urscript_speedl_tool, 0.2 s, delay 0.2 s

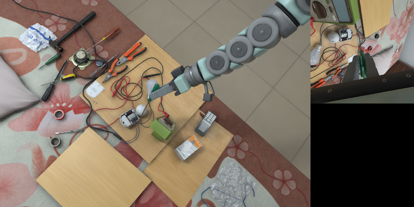R 83 752 300, -69 71 -13, -47 -58 -67, 17. Base. Camera 1013, 10 94 33, 99 -11 0

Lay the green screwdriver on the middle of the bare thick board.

speedl(in_tool([0.000, 0.129, 0.103, -0.08, 0.65, 0.97]), a=5)
rq_move(252)
set_base([0.000, 0.000, 0.00])
